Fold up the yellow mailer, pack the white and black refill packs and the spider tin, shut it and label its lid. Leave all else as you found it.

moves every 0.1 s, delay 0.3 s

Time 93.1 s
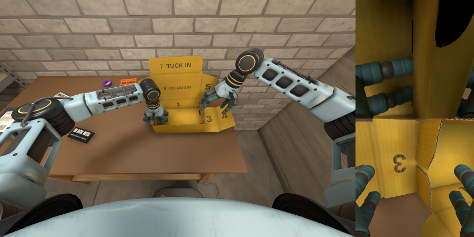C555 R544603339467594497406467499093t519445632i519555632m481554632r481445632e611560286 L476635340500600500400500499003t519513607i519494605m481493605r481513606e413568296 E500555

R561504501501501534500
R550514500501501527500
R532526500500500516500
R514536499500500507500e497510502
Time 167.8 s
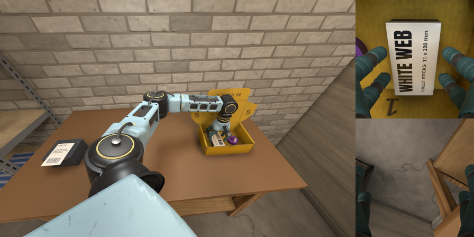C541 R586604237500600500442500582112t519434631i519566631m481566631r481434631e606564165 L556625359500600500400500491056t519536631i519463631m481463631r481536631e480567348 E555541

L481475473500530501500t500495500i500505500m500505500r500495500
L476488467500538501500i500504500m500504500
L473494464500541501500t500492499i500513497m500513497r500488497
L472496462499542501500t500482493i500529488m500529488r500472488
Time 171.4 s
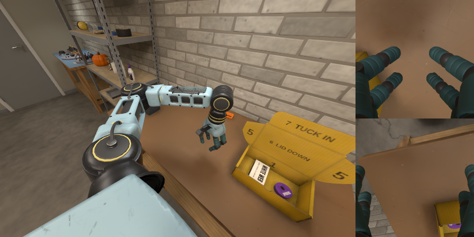C541 R586605238500600500442500582112t519434631i519566631m481566631r481434631e603564164 L537605332500600500442500582032t519524631i519476631m481476631r481523631e464559351 E555541

B509486531
B506490522
B504494513
hold
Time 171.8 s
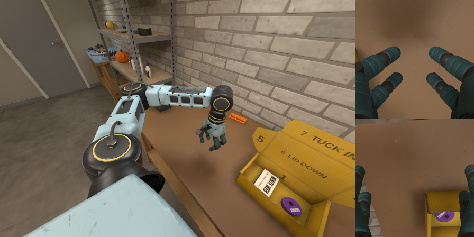C541 R586605238500600500442500582112t519434631i519566631m481566631r481434631e604564165 L537605332500600500442500582032t519524631i519476631m481476631r481523631e463559350 E555541

hold
hold
hold
hold
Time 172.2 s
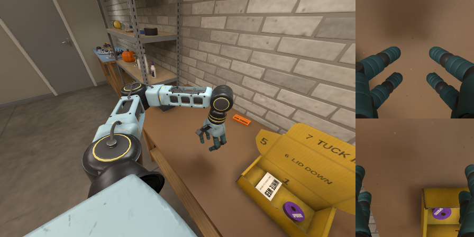C541 R586605238500600500442500582112t519434631i519566631m481566631r481434631e606564166 L537605332500600500442500582032t519524631i519476631m481476631r481523631e463559349 E555541

hold
E495501
E476504
E446510
E412516
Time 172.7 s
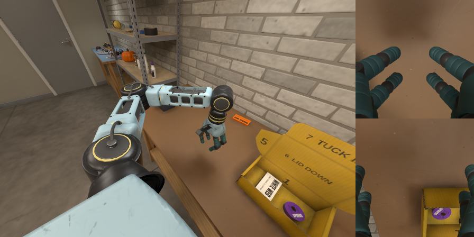C541 R586605238500600500442500582112t519434631i519566631m481566631r481434631e606564166 L537605332500600500442500582032t519524631i519476631m481476631r481523631e463559349 E555541

E383521
E365523
E361524
E371523
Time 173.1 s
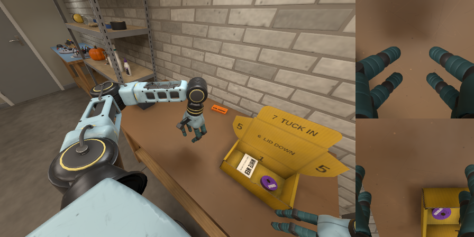C544 R582604258500600500424500565112t519434631i519566631m481566631r481434631e619563193 L512604338500600500424500565032t519524631i519476631m481476631r481523631e436558336 E541543

E393519
E427513
hold
hold
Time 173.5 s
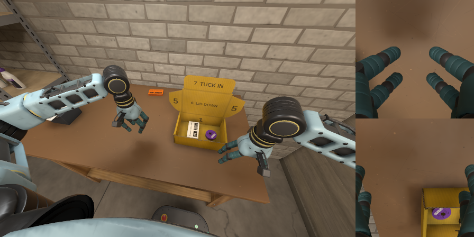C549 R554602297500600500401500513112t519434631i519566631m481566631r481434631e621561263 L452602326500600500401500513032t519524631i519476631m481476631r481523631e389556283 E508549

hold
hold
hold
hold
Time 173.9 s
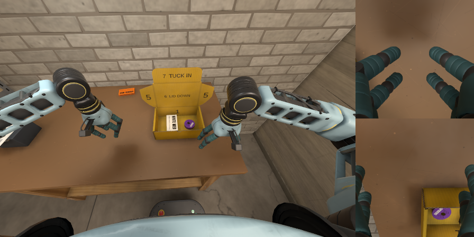C551 R541602306500600500400500495112t519434631i519566631m481566631r481434631e613561285 L435601315500600500400500494032t519524631i519476631m481476631r481523631e382555261 E497551

hold
R500477499500489500500t500512500i500488500m500488500r500512500 L504496510506510495500
R500454499500478500500 L508493520511520490500
R500438500500470500500t500510499i500490499m500490499r500511499e495469510 L510491528515527487500
R500436502500468500500t500510499i500490499m500491499r500510499e495460507 L510490531517529486500
R500443509500467500500t500511500i500489500m500490500r500511500e494457505 L510490532517529485500
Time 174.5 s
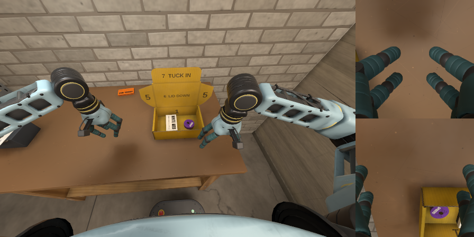C551 R541598306500600500401500488103t519441632i519561632m481561632r481440632e613560286 L436601317503600503400503500032t519524631i519476631m481476631r481524631e381555261 E497551

R500453519499467500500t500512500i500488500m500489500r500512500e492463505 L510490532517529485500
R500467533499467500500t500512500i500488500m500489500r500512500e489468506 L511490532517529485500
R500481546500468500500t500511500i500489500m500489500r500511500e485476509 L511490533518529485500
R500492557501468500500t500512500i500489500m500489500r500512500e482486513 L511490533518529485500
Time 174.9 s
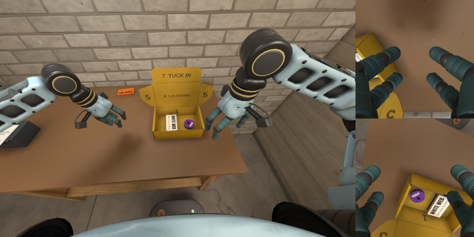C551 R541577308500600500412500452077t519454631i519548631m481549631r481453631e611548289 L440598328524596516408517535032t519524631i519476631m481476631r481524631e381556259 E497551

R500499563501468500500t500512500i500488500m500489500r500512500e479490515 L511490534518529485500
R500502566501467500500t500505500i500488500m500488500r500512500e474492518 L511490534518529485500
R501502567501467501500t500505500i500495500m500490500r500505500e470495520 L511491533518529485500
R501503567502467501500i500495500m500494500r500505500e465497522 L511491533518529485500
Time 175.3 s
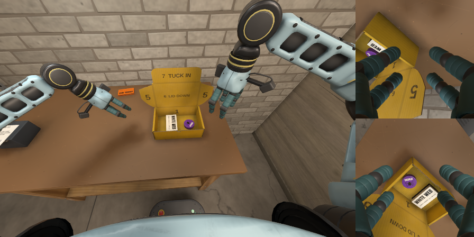C551 R540571324500600498437499422049t519469631i519535631m481536631r481466631e606539291 L444594340547586522429521568032t519524631i519476631m481476631r481524631e381558261 E497551

R500503567502468500500t500504499i500495499m500496499r500505499 L511491533517529485500
R500503567502468500500t500508498i500486497m500489497r500513497 L511491533517529485500
R500503563502470500500t500500499i500499500m500499500r500501500 L511491532516528486500
R501503544502478500500t500498501 L509494521512519490500
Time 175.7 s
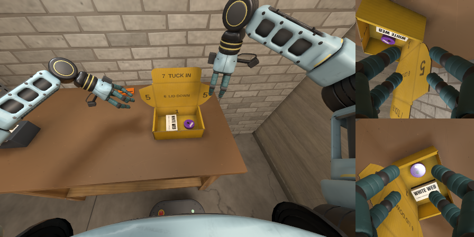C551 R540571348499600497472497404035t519475631i519526631m481526632r481474631e596537298 L448591351568571518461515591032t519524631i519476631m481476631r481524631e386562268 E497551

Ri500505501r500495501 L506496510507510495500
hold
hold
hold
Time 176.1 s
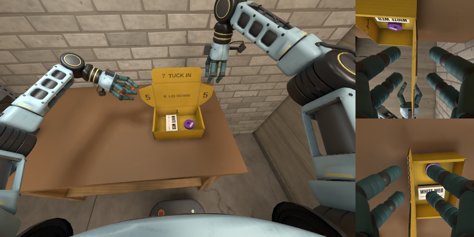C551 R540572367500600497504497400029t519477631i519522631m481523631r481478631e580537304 L452588361581558506491503600032t519524631i519476631m481476631r481524631e397565280 E497551

hold
R500501500
L501500499
R500500498 L501500498
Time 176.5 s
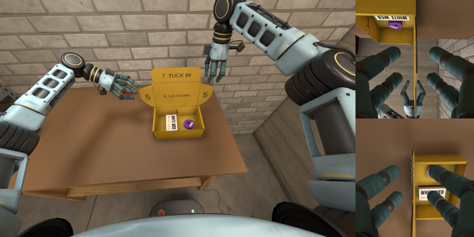C551 R540572368500600499505499400032t519476631i519524631m481524631r481476631e579537305 L452588361582557506492501600032t519524631i519476631m481476631r481524631e398566282 E497551

R500500498 L501500498
hold
hold
R500511498t500506500i500495500m500494500r500505500 L511507499t500495500i500505500m500505500r500495500
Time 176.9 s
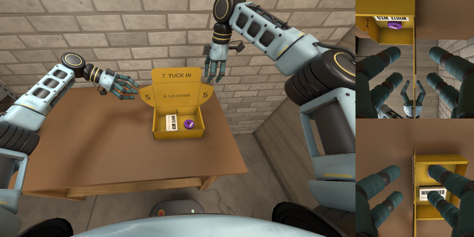C551 R540572368500600499505499400032t519476631i519524631m481524631r481476631e579537305 L452588361582557506492501600032t519524631i519476631m481476631r481524631e398566282 E497551

R500522497 L522515499
R501531497t500506500i500495500m500494500r500505500 L531521499t500495500i500505500m500505500r500495500
R501533498t500506500i500495500m500494500r500505500 L531521500t500494500i500505500m500505500r500495500
R501533498t500506500i500495500m500494500r500505500e505513501 L522514500t500495500i500505500m500505500r500495500
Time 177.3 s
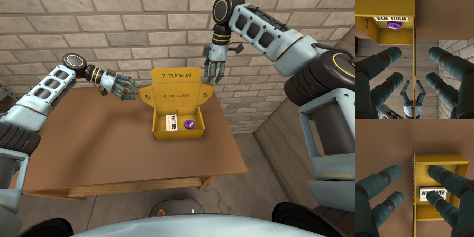C551 R540574368500600499505499400027t519479631i519522631m481522631r481478631e579537305 L454589362582557506492501600028t519522631i519478631m481478631r481522631e399566282 E497551

R501531498t500506500i500495500m500494500r500505500e504510500 Lt500494500i500505500m500505500r500495500
R500521498t500506500i500495500m500494500r500505500e502507500 Lt500494500i500505500m500505500r500495500e502498502
R500511497t500506500i500495500m500494500r500505500 Lt500494500i500505500m500505500r500495500
R500503498t500506500i500495500m500494500r500505500 Lt500494500i500505500m500505500r500495500
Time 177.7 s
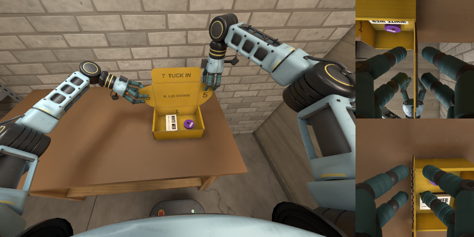C551 R540586367500600499505499400013t519486631i519516631m481515631r481484631e582543305 L462596362582557506492501600015t519515631i519484631m481484631r481516631e401570283 E497551

Rt500505500i500495500m500494500r500505500 L501500498t500494500i500505500m500505500r500495500
Rt500501499i500495500m500499499r500505500 Li500505500m500505500r500495500
Rt500500499i500499500r500505500 Lt500500499i500505500m500503500r500495500
Rt500507497i500492497m500490496r500507497 Lt500490495i500513494m500514494r500487494
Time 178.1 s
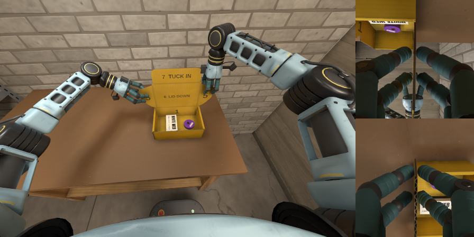C551 R540590367500600499505499400001t519493632i519511631m481509632r481490631e583544305 L463596362582557506492501600002t519508631i519489631m481490631r481510631e401569283 E497551

Rt500517491i500479488m500476487r500520488 Lt500481489i500526484m500527484r500475484
R501499498t500525485i500467477m500465476r500531477 Lt500474483i500534474m500535473r500466474
R501498498t500526484i500464474m500463473r500533475 Lt500475484
Rt500525484i500465474 Lm500534474r500468475
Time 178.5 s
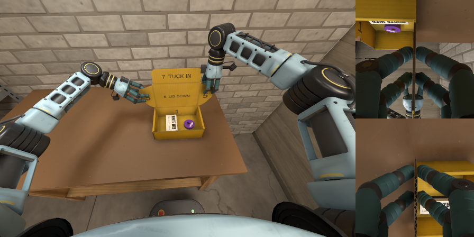C551 R540590367500600499505499400000t519494631i519509631m481508631r481493631e583544305 L463596362582557506492501600000t519506631i519492631m481492631r481506631e401569283 E497551

Lt500476485
hold
Rt500524485
hold
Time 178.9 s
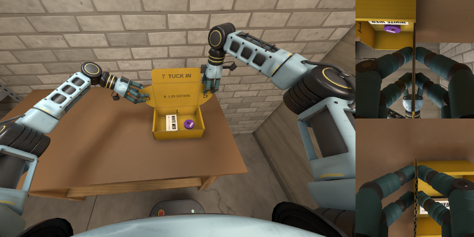C551 R540590367500600499505499400000t519496630i519508631m481506631r481494630e583544305 L463596362582557506492501600000t519505630i519493631m481493631r481506630e401569283 E497551

R501499497500503500500 L500499497500497500500
R501499495501508500500 L500499495501492500500
R501499491501516500500 L501499491501484501500
R500499488501524500500 L502499487501476501500
R498499486501531500500 L504499483500468500500
R497499485500537500500 L506500482500463500500
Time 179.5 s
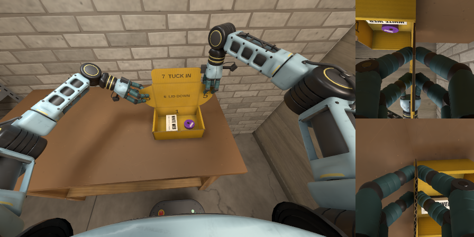C551 R540590366500600499500499400000t519495630i519508631m481506631r481494630e584544304 L463596361581557511487501599000t519505630i519493631m481493631r481505630e400570282 E497551

R495499485500540500500 L509500481500461500500
R494500486500541500500e504499498 L512500481500460500500
R493500488500541500500e502498499 L515500482500460499500
R491500489500541500500e499496500 L517500484500460499500
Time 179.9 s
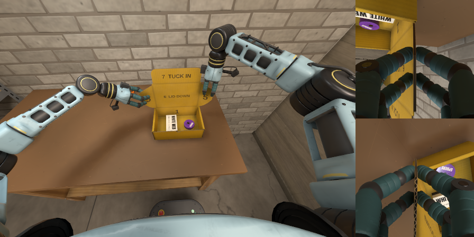C551 R539590362500600500464500407000t519495630i519508631m481507631r481494630e587545304 L464596358571559540451500587000t519505630i519493630m481493631r481505630e389569270 E497551

R489499489500541500500 L518500487501460499500e513513517
R488499489501540501500 L518500490503460499500e525522528
R488500489503538501500 L518500491505460499500e534526535
R489502489505537502500 L519501492507462498500
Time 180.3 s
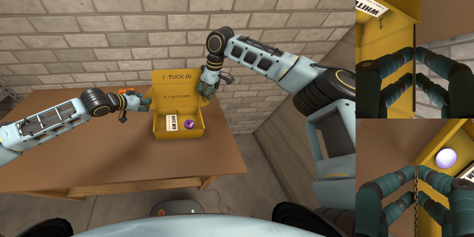C551 R536590358500600500424500435000t519495630i519508631m481506631r481494630e589544303 L468597353545559567417499556000t519505630i519493630m481493630r481506630e385566265 E497551

R489503487508534503500 L518503491510465498500
R491505484512529504500 L516506489513470497500
R493508482516522504500 L513509487517476497500
R496510480520515504500 L509511486521484498500
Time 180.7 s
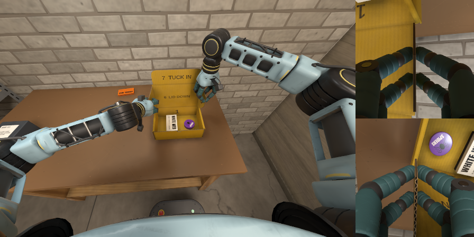C551 R532591355500600505403501475000t519495630i519508631m481506631r481494630e589544303 L473597350511554583401499514000t519505630i519493630m481493630r481506630e394574275 E497551

R498512479522509504500 L506514485523491499500
R499515479522504503500 L503515485524496500500
R500515481521501502500 L502515487522498501500e504514493
R500514484518500501500 L501514489519499501500e504511495
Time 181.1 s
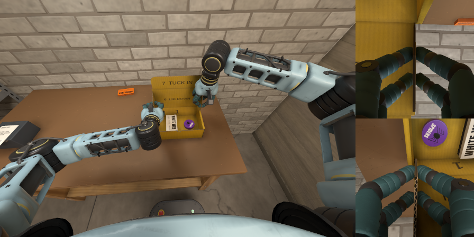C551 R530593350499597525400499500000t519495630i519508631m481506631r481494630e596545299 L476600347489536593401501487000t519505630i519493630m481493630r481506630e407584281 E497551

R500511488514500501500 L501511491515500500500
R499508491510500501500 L501508494511501500500
R499504494506500501500 L501505496507501500500
L501503497504500500500
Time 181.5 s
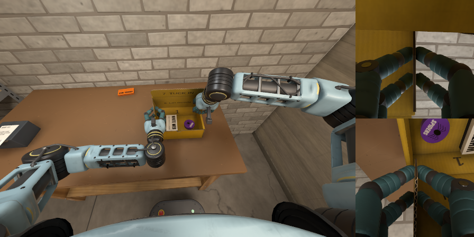C551 R530598345497588548400496501000t519495630i519508631m481506631r481494630e603547295 L477604343486512598401504485000t519505630i519493630m481493630r481506630e409589279 E497551

Rt500524486r500533475 L500501498
hold
hold
Rt500513494i500480489m500480489r500519489
